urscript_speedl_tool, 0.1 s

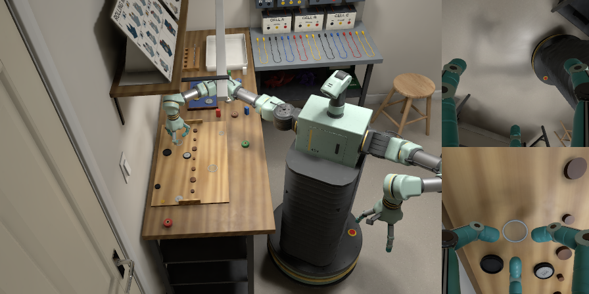R -316 1409 1490, 1 100 1, 82 0 -58, 48, tips 0 -32 132, 28 16 132, -27 16 132. L 498 1239 790, 0 100 0, -88 0 48, 142, tips 0 82 147, 71 -41 147, -71 -41 147. Base. Camera 1451, -5 71 71, 100 6 0

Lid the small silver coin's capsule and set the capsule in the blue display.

speedl(in_tool([-0.006, 0.000, 0.079, 0.00, 0.00, 0.00]), a=5) # right
rq_move(169) # right
set_thumb([0.000, 0.000, 0.000]) # right
set_index([0.000, 0.000, 0.000]) # right
set_middle([0.000, 0.000, 0.000]) # right
speedl(in_tool([0.000, 0.000, 0.000, 0.00, 0.00, 0.00]), a=5) # left
rq_move(0) # left
set_thumb([0.000, 0.000, 0.000]) # left
set_index([0.000, 0.000, 0.000]) # left
set_middle([0.000, 0.000, 0.000]) # left
set_base([0.000, 0.000, 0.00])
